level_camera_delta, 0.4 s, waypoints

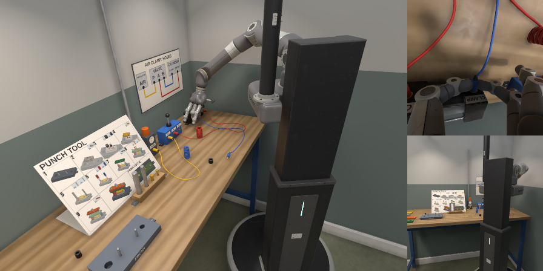R -92 655 1371, -24 95 -18, -36 -26 -89, 6, tips 0 -17 157, 30 95 176, 0 13 159, -30 95 176. Base. Camera 693, -3 50 87, 100 6 0

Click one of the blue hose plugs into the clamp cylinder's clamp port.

R500500499500499501509t500495499i500499500m500505500r500500500 B500500500
